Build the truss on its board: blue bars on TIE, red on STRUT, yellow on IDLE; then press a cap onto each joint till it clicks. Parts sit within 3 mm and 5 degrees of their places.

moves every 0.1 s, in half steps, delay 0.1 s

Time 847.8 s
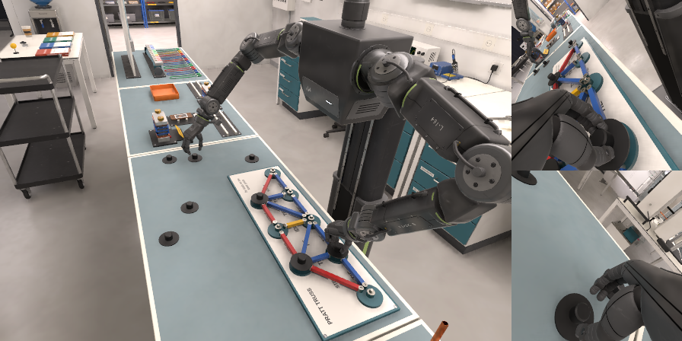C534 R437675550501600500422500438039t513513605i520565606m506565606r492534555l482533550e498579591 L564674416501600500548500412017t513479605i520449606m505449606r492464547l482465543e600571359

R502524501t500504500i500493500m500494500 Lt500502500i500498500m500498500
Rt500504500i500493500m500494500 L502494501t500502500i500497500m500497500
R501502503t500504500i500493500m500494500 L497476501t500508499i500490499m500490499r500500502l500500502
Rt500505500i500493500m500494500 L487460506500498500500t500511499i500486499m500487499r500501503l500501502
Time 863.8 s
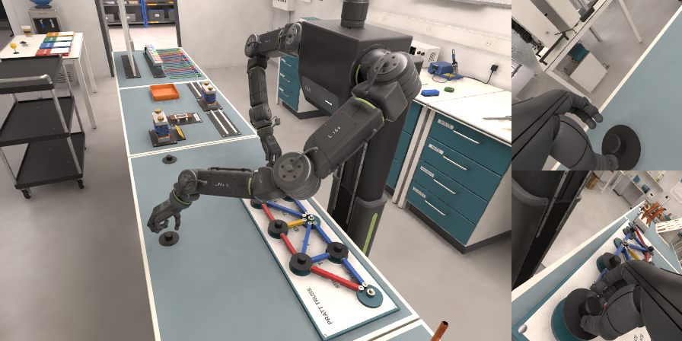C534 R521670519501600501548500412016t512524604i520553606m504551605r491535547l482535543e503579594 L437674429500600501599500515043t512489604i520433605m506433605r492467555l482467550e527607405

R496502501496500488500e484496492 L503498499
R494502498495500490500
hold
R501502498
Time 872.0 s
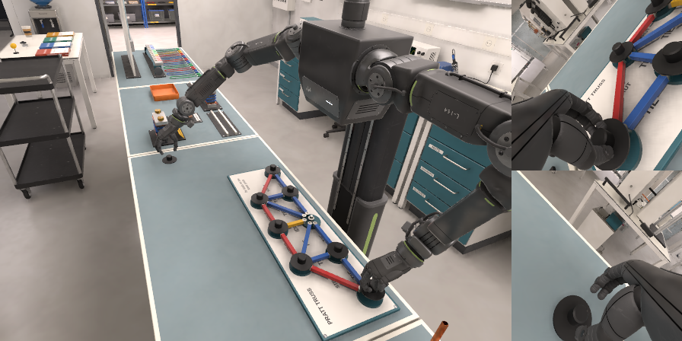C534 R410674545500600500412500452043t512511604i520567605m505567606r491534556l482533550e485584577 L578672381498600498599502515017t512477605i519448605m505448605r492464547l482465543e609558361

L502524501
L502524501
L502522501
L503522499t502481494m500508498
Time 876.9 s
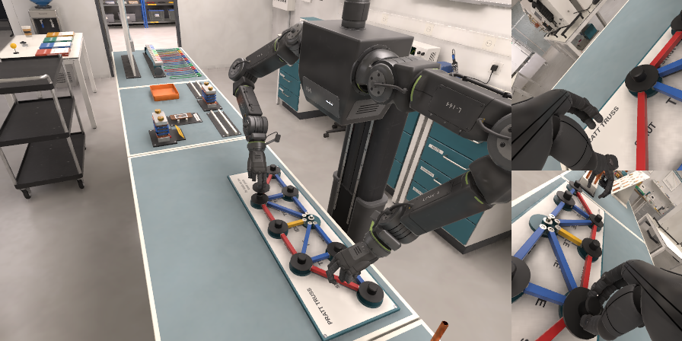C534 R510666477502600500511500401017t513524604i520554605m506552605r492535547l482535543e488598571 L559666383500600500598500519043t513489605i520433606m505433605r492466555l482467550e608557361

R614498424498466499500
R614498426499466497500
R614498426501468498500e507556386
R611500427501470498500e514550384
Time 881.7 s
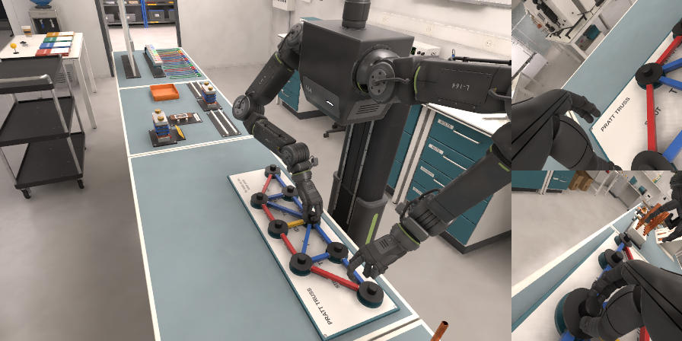C534 R549673450503600500548498412023t513521604i521557606m506556606r492535547l482535543e494620532 L570653377500600500598501519065t512500605i520422606m505422605r492466555l482467550e609540363

R492430523501500503500t500485500i499514499m500516499r500499505 L517482495
R486412540t500482500i499516500m500517500r500499504l501498504
R480408550501500504500t500488500l501499503
R480418555501500504500t500493500i500507500r500500502l501499503
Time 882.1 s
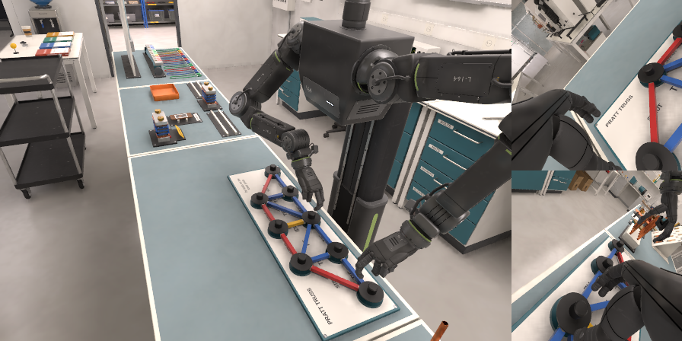C534 R547661454502600500548499412056t513505605i520574606m506574605r492534552l482533547e491618534 L573650376500600500598500519065t512500605i520422606m505422605r492466555l482467550e609535365

R484438545r500500502
R488458534
R493476519r500500502l500500501
hold
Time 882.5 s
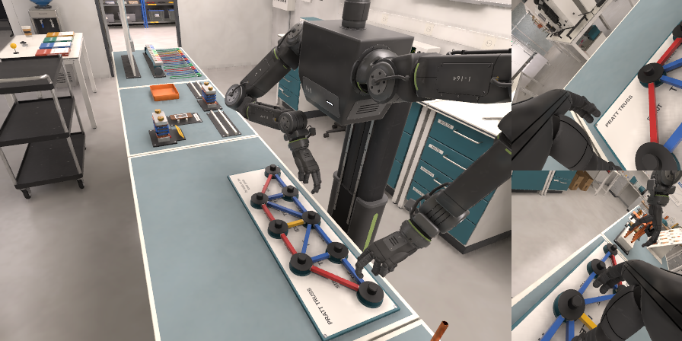C534 R544651461500600500548500412065t512501604i520578605m506578605r492534554l482533549e487613540 L573650376500600500598500519065t512500605i520422606m505422605r492466555l482467550e609535365

hold
hold
hold
hold
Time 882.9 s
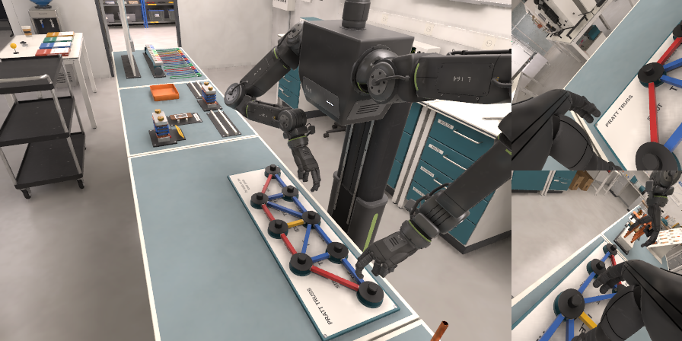C534 R544650462500600500548500412065t512500604i520578605m506578605r492534555l482533550e486613541 L573650376500600500598500519065t512500605i520422606m505422605r492466555l482467550e609535365

hold
hold
hold
hold
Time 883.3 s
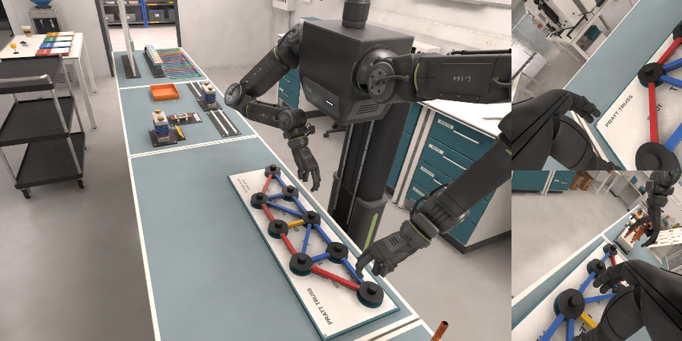C534 R544650462500600500548500412065t512500604i520578605m506578605r492534555l482533550e486613541 L573650376500600500598500519065t512500605i520422606m505422605r492466555l482467550e609535365

done
